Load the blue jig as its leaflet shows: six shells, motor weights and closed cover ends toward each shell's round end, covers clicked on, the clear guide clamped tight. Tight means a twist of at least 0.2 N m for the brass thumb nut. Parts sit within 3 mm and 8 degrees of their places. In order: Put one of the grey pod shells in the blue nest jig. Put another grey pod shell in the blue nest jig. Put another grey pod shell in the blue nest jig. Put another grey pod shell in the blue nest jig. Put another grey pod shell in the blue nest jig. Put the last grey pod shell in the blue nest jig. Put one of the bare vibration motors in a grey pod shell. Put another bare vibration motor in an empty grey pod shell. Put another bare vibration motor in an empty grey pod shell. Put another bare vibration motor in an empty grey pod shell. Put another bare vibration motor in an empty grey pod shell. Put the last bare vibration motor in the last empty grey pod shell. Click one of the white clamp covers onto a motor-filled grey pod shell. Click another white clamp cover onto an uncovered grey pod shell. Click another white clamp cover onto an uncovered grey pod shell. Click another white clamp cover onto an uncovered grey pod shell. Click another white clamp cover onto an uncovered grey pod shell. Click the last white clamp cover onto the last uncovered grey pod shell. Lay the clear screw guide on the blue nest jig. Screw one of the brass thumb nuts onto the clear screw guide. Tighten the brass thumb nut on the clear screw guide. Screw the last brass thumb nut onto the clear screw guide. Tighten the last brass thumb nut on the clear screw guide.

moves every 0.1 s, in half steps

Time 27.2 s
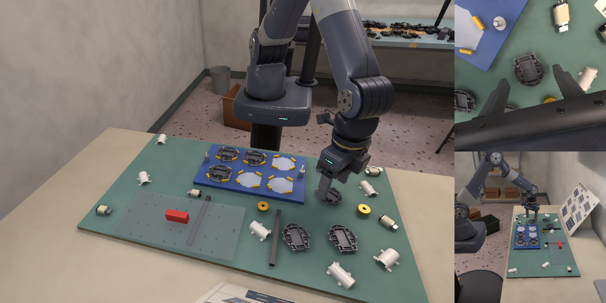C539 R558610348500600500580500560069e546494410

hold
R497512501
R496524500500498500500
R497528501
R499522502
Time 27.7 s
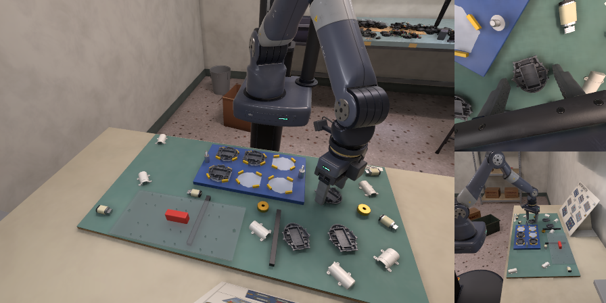C539 R558615348500600500580500560069e547496408

hold
R499502502
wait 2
R499498502500500500460
R499498502500500500460
R499498502500500500460
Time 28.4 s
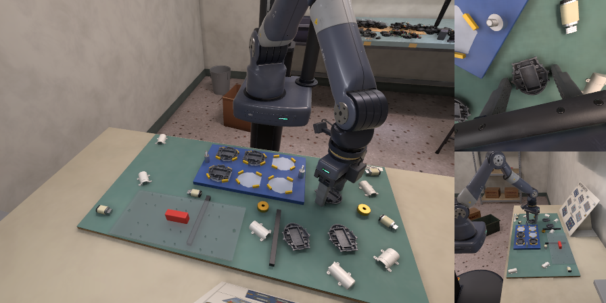C539 R558616348500600500580500560060e547497407

R499498502498500499460
R499498502498500499490
R498498503500500500490
R499496502500500500490
R499480502
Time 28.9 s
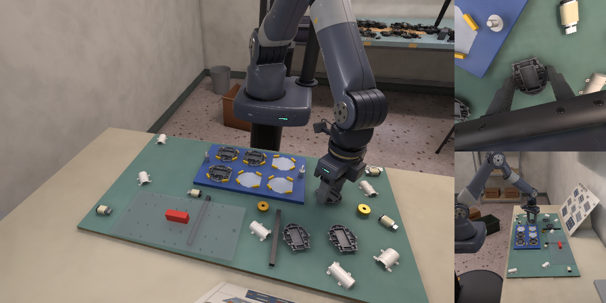C539 R558615348500600500580500560053e547497407

R496458502500498500500
R492434509500494500500
R485422519500488500500
R467440541500474500500
R448468563500460500500
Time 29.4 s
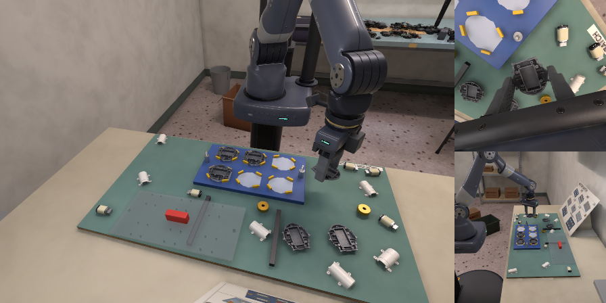C539 R553600354500600500570500572053e544488417

R439486575500452500500
R438496577500450500500
R440500574502452501500
R442504569502456501500
R461524549500470500500
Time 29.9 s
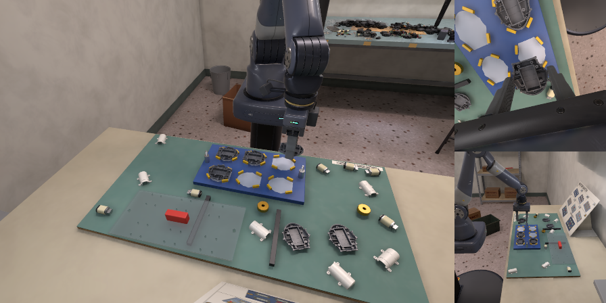C539 R537600373501600500533500595053e536479431

R478544527499482502500
R491548511
R496536502500498500500
R499520502
hold
